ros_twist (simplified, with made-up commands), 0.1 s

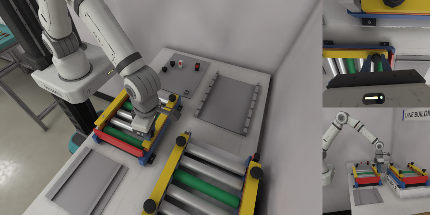R 590 -140 978, 0 0 -100, 18 -98 0, 28. Base. Camera 797 -386 1501, -34 53 -78, 86 51 -3

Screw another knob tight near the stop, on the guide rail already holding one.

twist: {linear: {x: -0.006, y: 0.006, z: 0.000}, angular: {x: 0.00, y: 0.01, z: -0.19}}
gripper: {position: 0.043}
cmd_vel: {linear: {x: 0.000, y: 0.000}, angular: {z: 0.00}}
